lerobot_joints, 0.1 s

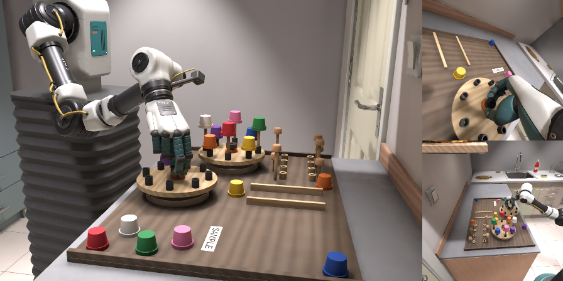R joints 35 21 87 -4 -91 36, 564 -435 70, 1 0 -100, 72 -70 1, 21, tips 15 28 124, 24 65 125, 6 65 124, -10 41 56, -22 41 51. Torso joints 365. Base. Camera 931 -1172 350, -35 90 -26, 93 37 0
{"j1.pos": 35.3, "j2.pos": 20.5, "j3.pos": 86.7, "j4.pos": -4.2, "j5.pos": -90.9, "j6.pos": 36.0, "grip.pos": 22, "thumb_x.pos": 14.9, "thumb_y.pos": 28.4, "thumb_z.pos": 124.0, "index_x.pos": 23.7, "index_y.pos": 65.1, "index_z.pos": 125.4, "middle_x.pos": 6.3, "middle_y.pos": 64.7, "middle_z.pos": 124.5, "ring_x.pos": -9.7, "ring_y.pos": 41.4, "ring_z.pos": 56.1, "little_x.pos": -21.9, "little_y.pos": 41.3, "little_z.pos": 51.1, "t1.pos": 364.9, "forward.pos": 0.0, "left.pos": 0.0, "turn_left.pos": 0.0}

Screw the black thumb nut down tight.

{"j1.pos": 41.4, "j2.pos": 14.3, "j3.pos": 75.9, "j4.pos": -21.4, "j5.pos": -97.1, "j6.pos": 55.4, "grip.pos": 7, "thumb_x.pos": 15.9, "thumb_y.pos": 39.4, "thumb_z.pos": 120.9, "index_x.pos": 22.8, "index_y.pos": 59.4, "index_z.pos": 124.0, "middle_x.pos": 6.2, "middle_y.pos": 60.0, "middle_z.pos": 122.7, "ring_x.pos": -9.8, "ring_y.pos": 42.4, "ring_z.pos": 55.7, "little_x.pos": -21.6, "little_y.pos": 41.3, "little_z.pos": 50.9, "t1.pos": 364.9, "forward.pos": 0.0, "left.pos": 0.0, "turn_left.pos": 0.0}
